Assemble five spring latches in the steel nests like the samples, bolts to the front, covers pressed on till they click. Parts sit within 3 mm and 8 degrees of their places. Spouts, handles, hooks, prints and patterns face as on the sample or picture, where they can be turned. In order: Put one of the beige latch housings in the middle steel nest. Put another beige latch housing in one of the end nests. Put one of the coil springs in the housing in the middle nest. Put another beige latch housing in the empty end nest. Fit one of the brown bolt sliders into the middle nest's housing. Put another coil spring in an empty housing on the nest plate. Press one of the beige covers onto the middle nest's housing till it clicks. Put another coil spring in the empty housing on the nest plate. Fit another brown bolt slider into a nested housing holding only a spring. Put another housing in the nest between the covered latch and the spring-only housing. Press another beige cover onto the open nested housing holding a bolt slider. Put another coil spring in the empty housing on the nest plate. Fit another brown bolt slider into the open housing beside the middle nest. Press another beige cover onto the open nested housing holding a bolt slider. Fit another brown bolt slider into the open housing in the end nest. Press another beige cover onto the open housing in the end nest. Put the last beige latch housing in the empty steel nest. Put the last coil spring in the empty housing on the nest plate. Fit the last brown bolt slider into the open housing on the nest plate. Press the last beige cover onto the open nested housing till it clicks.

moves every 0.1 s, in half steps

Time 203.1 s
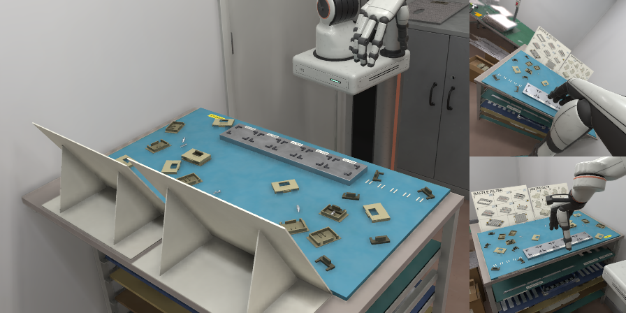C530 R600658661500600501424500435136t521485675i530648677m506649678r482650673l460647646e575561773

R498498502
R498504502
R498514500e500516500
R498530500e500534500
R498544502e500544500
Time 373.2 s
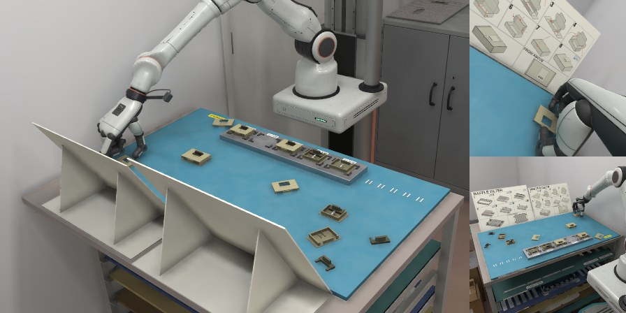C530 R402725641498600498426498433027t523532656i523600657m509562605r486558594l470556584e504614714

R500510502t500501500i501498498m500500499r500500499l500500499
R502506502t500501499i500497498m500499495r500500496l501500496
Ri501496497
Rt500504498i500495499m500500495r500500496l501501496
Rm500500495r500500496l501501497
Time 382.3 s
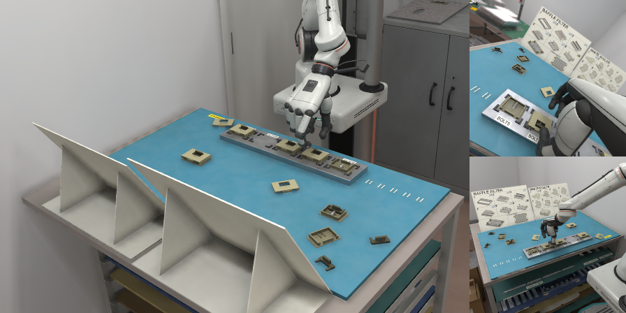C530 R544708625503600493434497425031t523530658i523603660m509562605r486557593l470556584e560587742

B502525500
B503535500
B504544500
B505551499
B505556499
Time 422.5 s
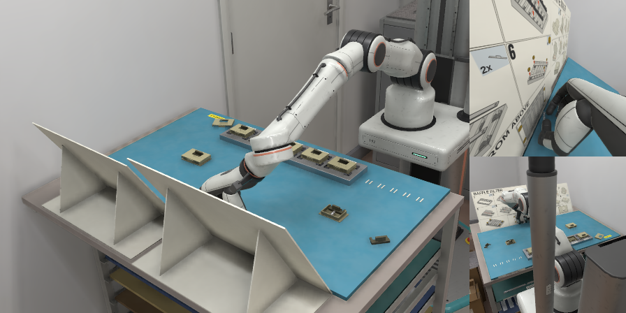C530 R478726549495600493421500561003t524547654i526582656m509561599r486557589l470556580e575637615

R503478508500490500500t500503499i500497499m500500496r500500496l500501497
R509476515500480500500i500497499m500500496r499501496l500501497
R511484516500476500500t500503501i500497501m500500509r499500508l500499507
R506492511498484500500t500503501i500497501l500498508
Rt500504501i500496501
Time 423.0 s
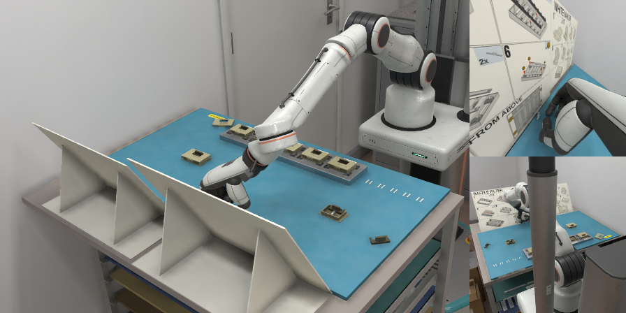C530 R479722552496600492413500549000t524552654i526578657m509561603r486556592l470556583e578627620

Rt500504500i501496500
R500498502t500500501i500503500
R500496502500502500500t500493500i499510499
R500490502498506500500t500487501i498515500
R502488498494518503500t500487500i498514500
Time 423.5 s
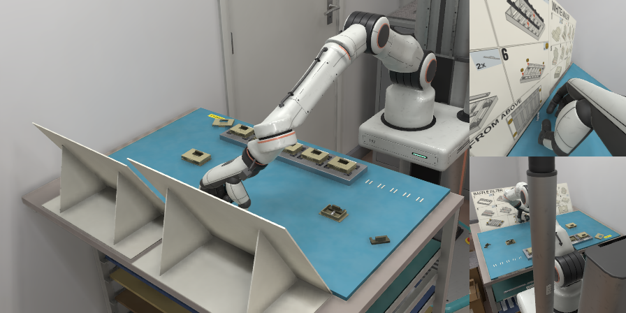C530 R479721552495599491414501552009t524545655i525588656m509561605r486557594l469555585e578627620

R501492494491534508500
R503498493491536508500
R502500498495526505500
R500498500496514503500
hold
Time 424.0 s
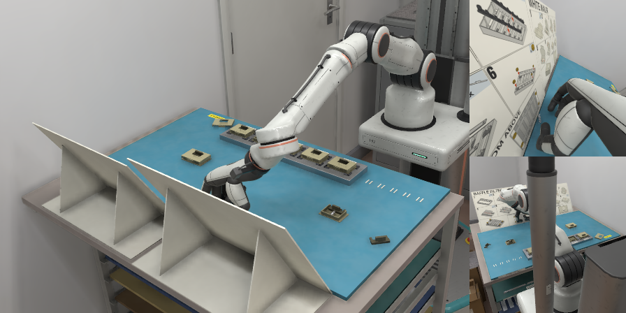C530 R479720550488598487428500570018t524539655i524594656m509561605r486557594l469555585e577632617

hold
R498498498500496500500
R493500495500490500500
R488508492500486500500
R486514490500484500500
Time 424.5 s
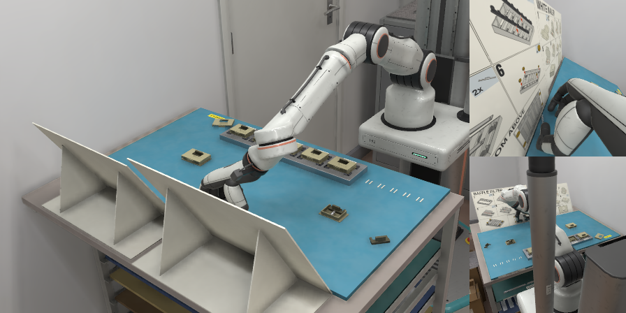C530 R477722548489599487423500564018t524539655i524594656m509561605r486557594l469555585e577632617

R491516493500488500500
R498514498t500506500i500497500
R502510502t500508500i500495500
R500506502t500506500
R500502502t500502500i501495500
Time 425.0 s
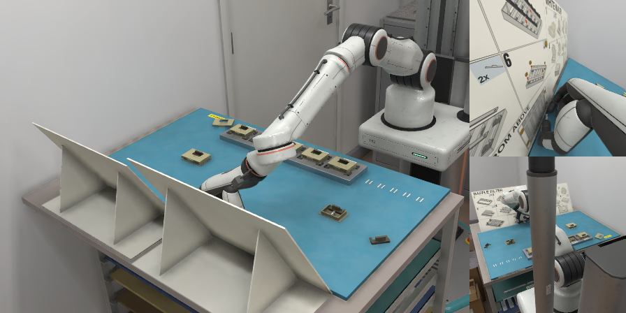C530 R476725547490599486421500561008t524546655i525590657m509561605r486557594l470555585e576633616

R500502502i501495500
R500502502t500501500i501495500
Rt500502500i500495500
Rt500499500i499500500
R502500502t500502499i500498499r500500499l501500499
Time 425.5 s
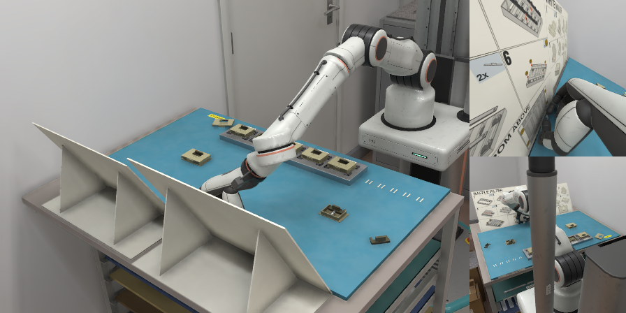C530 R476726547490599486421500561005t524547655i525584657m509561605r486557594l470555585e576634616

Rt500504498i501496498m500500496r500500496l501500496
Rt500502500i500498500m499500501r500501500l501500500
Rt500504501i500496501l500500501
Rr500500502l500500502
Rt500504500i501495500m500501501r500500501
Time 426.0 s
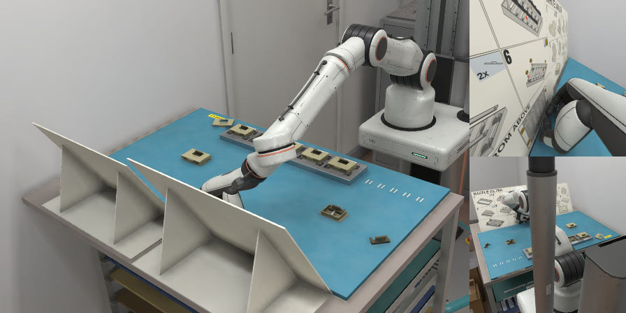C530 R476726547490599486421500561000t525552655i526580657m509561605r486557594l470555585e576634616

Rt500504500i501494500
Rt500504500
Rt500504500
R500498502t500500499i500498499
R500496502t500502498i500496497m500500496r500500496l501501497
